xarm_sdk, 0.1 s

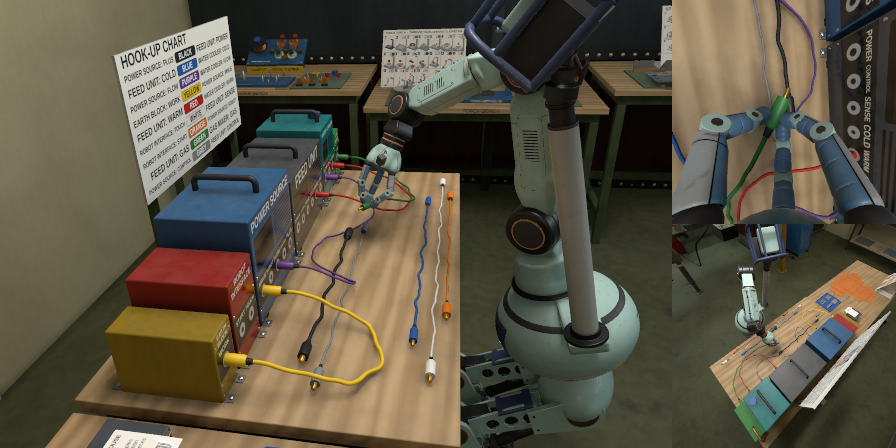R 392 -76 113, 38 32 -87, 80 -58 14, 7, tips 0 -25 145, 5 1 147, -5 2 147. Base. Camera 200 1225 719, 19 -87 -46, -98 -18 -5
arm.set_servo_cartesian([391.7, -75.8, 113.0, 170.8, -28.4, 58.3])
arm.set_gripper_position(43)
arm.move_thumb(0.0, -24.5, 145.2)
arm.move_index(4.6, 0.7, 147.1)
arm.move_middle(-5.2, 1.6, 147.4)
base.move(0.0, 0.0, 0.0)

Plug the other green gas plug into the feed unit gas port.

arm.set_servo_cartesian([404.2, -105.4, 124.0, 170.3, -28.6, 49.5])
arm.set_gripper_position(157)
arm.move_thumb(0.0, -1.5, 134.2)
arm.move_index(-27.4, -15.3, 118.1)
arm.move_middle(27.8, -15.4, 118.4)
base.move(0.1, 0.0, 0.0)
